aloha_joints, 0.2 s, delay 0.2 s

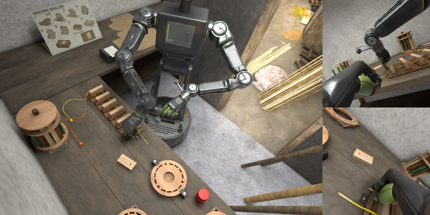R joints 72 11 -85 55 38 -79 86, 653 -126 38, -2 -3 -100, 81 -58 0, 0, tips 14 36 124, 17 52 126, 6 43 73, -10 40 65, -21 39 58. L joints 56 41 -91 111 156 37 -75, 498 6 77, 41 -49 -77, -76 28 -58, 0, tips 16 -41 124, 24 -50 125, 6 -50 125, -10 -41 60, -22 -40 55. Torso joints 456. Base. Camera 1202 59 1001, -63 -6 -77, -20 97 9
[0.969, 0.715, -1.585, 1.936, 2.730, 0.648, -1.308, 0.00, 0.016, -0.041, 0.124, 0.024, -0.050, 0.125, 0.006, -0.050, 0.125, -0.010, -0.041, 0.060, -0.022, -0.040, 0.055, 1.265, 0.193, -1.490, 0.961, 0.656, -1.370, 1.508, 0.00, 0.014, 0.036, 0.124, 0.017, 0.052, 0.126, 0.006, 0.043, 0.073, -0.010, 0.040, 0.065, -0.021, 0.039, 0.058, 0.456, 0.000, 0.000, 0.000]

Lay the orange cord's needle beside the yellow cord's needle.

[0.970, 0.714, -1.586, 1.936, 2.730, 0.648, -1.308, 0.00, 0.016, -0.043, 0.122, 0.023, -0.049, 0.125, 0.006, -0.049, 0.124, -0.010, -0.041, 0.060, -0.021, -0.040, 0.055, 1.266, 0.136, -1.471, 0.871, 0.656, -1.318, 1.502, 0.00, 0.015, 0.039, 0.124, 0.016, 0.053, 0.125, 0.006, 0.043, 0.072, -0.010, 0.041, 0.066, -0.021, 0.039, 0.058, 0.456, 0.000, 0.000, 0.000]
